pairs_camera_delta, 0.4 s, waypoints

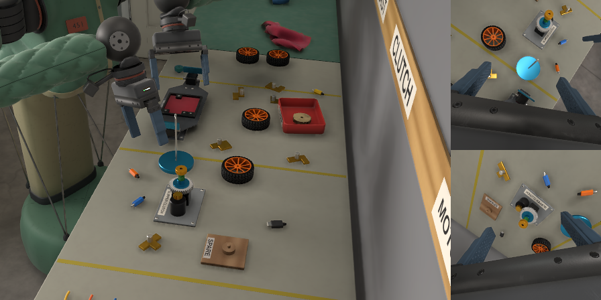R -164 -32 1114, 23 91 35, -60 -15 78, 110. L -105 -162 1261, 11 99 5, -96 12 -24, 110. Camera 1646, 4 -81 -58

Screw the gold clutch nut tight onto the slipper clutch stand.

R: position x=-14 y=-9 z=-5 rotation rx=-2.6 ry=+1.6 rz=-2.5 | L: position x=+1 y=+1 z=+0 rotation rx=-0.4 ry=+0.3 rz=+0.2
